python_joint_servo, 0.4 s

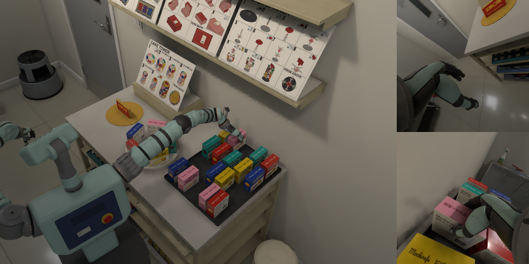R joints 56 106 -122 46 134 -66 151, 80 -888 105, 4 -40 -92, -99 -11 0, 40, tips 13 13 105, 18 65 105, 3 65 105. L joints 104 40 -90 68 108 -51 28, 668 36 162, 3 0 -100, -79 61 -2, 60, tips 12 -3 105, 17 -76 105, 4 -75 105. Torso joints 201. Base. Camera -836 104 1417, 57 -44 -69, -61 -79 1
right.servo_j([0.977, 1.858, -2.132, 0.800, 2.332, -1.150, 2.641])
right.gripper.move(0.040)
right.move_thumb(0.013, 0.013, 0.105)
right.move_index(0.018, 0.065, 0.105)
right.move_middle(0.003, 0.065, 0.105)
left.servo_j([1.822, 0.699, -1.567, 1.183, 1.880, -0.882, 0.483])
left.gripper.move(0.060)
left.move_thumb(0.012, -0.003, 0.105)
left.move_index(0.017, -0.076, 0.105)
left.move_middle(0.004, -0.075, 0.105)
torso.move(0.201)
base.move(0.000, 0.000, 0.000)

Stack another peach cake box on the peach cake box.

right.servo_j([1.145, 2.083, -1.874, 0.909, 2.073, -1.436, 2.681])
right.gripper.move(0.026)
right.move_thumb(0.014, 0.021, 0.104)
right.move_index(0.018, 0.058, 0.104)
right.move_middle(0.003, 0.061, 0.104)
left.servo_j([1.821, 0.698, -1.566, 1.182, 1.880, -0.882, 0.482])
left.gripper.move(0.061)
left.move_thumb(0.013, -0.002, 0.105)
